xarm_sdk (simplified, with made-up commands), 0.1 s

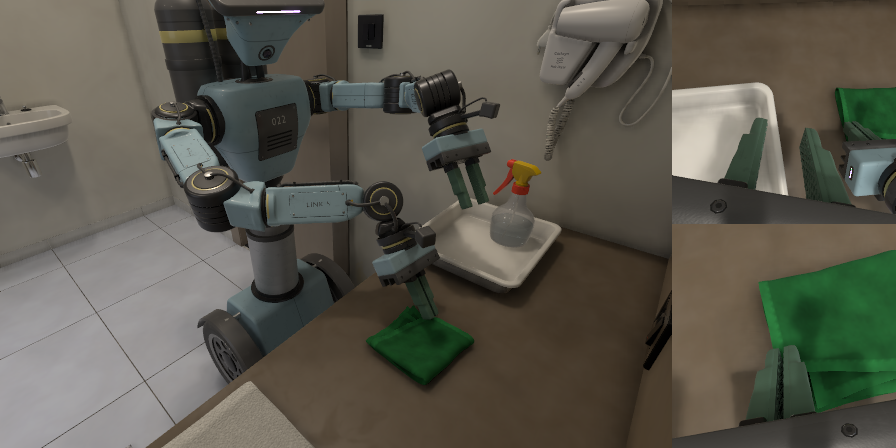R 685 -160 786, 59 -7 -81, -10 -99 2, 3. L 672 -12 944, 57 -20 -79, -34 -94 -1, 30. Camera 894 -608 1239, -60 63 -50, 73 68 -3
right.set_servo_cartesian([684.6, -159.9, 786.0, 178.9, -36.3, -5.2])
right.set_gripper_position(21)
left.set_servo_cartesian([672.0, -12.4, 943.6, -179.6, -37.5, -20.3])
left.set_gripper_position(231)

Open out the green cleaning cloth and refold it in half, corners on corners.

right.set_servo_cartesian([674.0, -136.5, 787.0, 178.9, -36.3, -6.7])
right.set_gripper_position(39)
